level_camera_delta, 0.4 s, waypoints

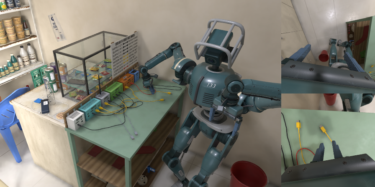R 117 933 1518, 42 91 -8, -19 1 -98, 27. L 369 626 745, 0 100 0, -58 0 81, 110. Base. Camera 1800, 1 53 85, 100 -2 0

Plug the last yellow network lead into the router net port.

R557512501499447500500 L500500500 B500500500
